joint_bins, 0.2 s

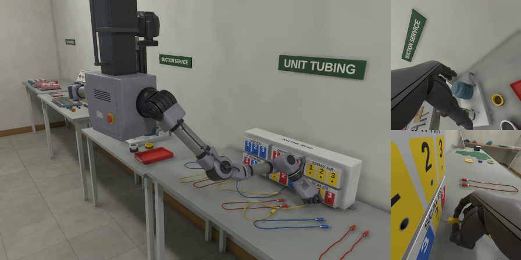R joints 23 33 59 -7 -68 113, 521 -678 22, 45 -8 -89, -35 -93 -9, 2, tips 15 34 108, 22 57 110, 5 45 63, -12 43 55, -28 40 51. L joints -2 81 132 36 -77 46, 469 483 299, 9 34 -94, -98 -12 -14, 96, tips 15 12 123, 26 -105 124, 5 -106 125, -16 -106 122, -40 -102 103. Torso joints 460. Base. Camera -694 -1105 730, 69 66 -31, 69 -72 1

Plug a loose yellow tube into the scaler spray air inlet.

128 128 128 128 128 128 0 128 128 128 128 128 128 128 128 128 128 128 128 128 128 128 128 128 128 128 128 128 255 128 128 128 128 128 128 128 128 128 128 128 128 128 128 128 128 128 128 128
